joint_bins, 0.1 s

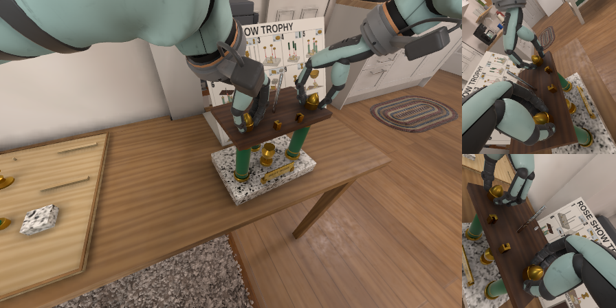R joints 113 73 -54 95 129 -91 28, 621 -162 193, -1 -1 -100, 63 77 -1, 20, tips 12 23 104, 20 56 105, 5 56 105. L joints 134 53 -73 104 114 -84 69, 552 -29 192, 0 1 -100, -75 66 1, 17, tips 15 -25 104, 20 -53 104, 5 -55 104. Torso joints 44. Base. Head 0 21. Camera 318 -1 369, 68 0 -74, 0 -100 0

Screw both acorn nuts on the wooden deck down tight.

140 129 115 138 111 121 181 9 129 135 124 127 124 127 128 124 126 118 126 139 119 143 128 86 4 128 127 128 128 129 128 128 128 128 128 128 128 128 128 128
